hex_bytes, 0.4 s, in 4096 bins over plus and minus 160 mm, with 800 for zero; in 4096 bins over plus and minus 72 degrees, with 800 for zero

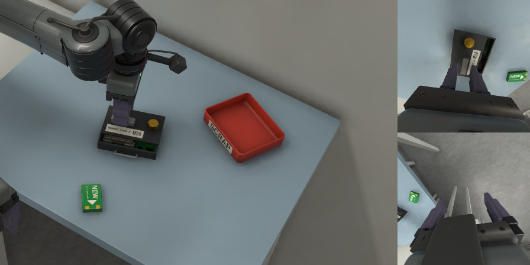R -193 827 466, 0 100 0, -65 0 -76, 94. L -17 922 819, 0 100 0, -14 0 -99, 30. Base. Camera 975, 10 76 64, 99 -13 0

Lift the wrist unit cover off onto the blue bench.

80080080080080080000080D8088A180080180EAE4800800800
